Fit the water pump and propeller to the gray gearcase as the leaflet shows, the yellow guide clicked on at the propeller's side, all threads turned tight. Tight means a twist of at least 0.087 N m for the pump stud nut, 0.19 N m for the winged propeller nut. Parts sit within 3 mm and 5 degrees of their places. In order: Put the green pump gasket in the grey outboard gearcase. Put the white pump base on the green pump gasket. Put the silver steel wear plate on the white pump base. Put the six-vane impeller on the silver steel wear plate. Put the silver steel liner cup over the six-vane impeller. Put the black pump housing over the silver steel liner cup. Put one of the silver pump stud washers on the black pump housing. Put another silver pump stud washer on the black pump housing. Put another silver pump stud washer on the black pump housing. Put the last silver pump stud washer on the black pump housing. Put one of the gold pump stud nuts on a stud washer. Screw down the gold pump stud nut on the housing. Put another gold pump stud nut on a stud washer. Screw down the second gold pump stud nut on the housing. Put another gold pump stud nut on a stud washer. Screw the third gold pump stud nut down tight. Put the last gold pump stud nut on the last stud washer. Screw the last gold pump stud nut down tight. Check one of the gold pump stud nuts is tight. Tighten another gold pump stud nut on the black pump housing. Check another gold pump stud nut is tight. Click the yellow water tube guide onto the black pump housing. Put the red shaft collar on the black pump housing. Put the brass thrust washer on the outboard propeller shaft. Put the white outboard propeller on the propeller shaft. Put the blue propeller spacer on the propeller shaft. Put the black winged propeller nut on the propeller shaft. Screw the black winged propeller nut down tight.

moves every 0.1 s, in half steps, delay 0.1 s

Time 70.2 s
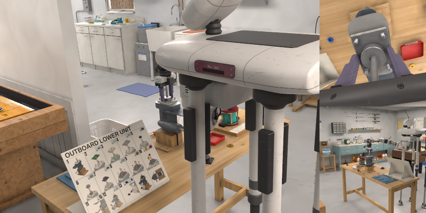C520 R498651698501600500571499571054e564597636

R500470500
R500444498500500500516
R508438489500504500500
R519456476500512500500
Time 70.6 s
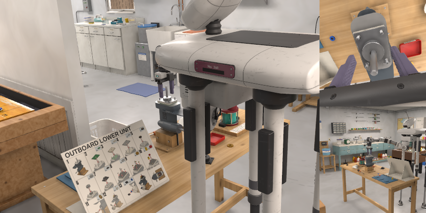C520 R498644698501600500571500570070e563594636

R534482458500536500500
R546504440500560500500
R559518423500574502500
R564522414500578502500e590508443
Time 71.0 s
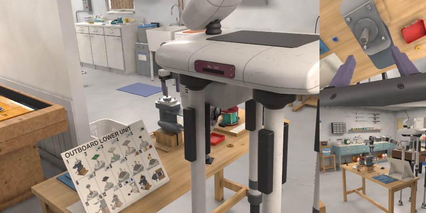C520 R505641688501600500589499546070e572589630

R566524414498580500500e587512439
R564528416498578500500e579508434
R561532419498578500500e573520437
R556534425500578502500e567524438
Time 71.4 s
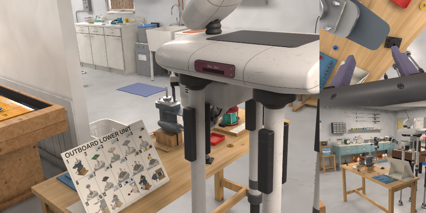C520 R519646671501600500600499492070e589590617

R551540434500578502500
R546546442498578500500
R542562443498578500500
R539578447498578500500
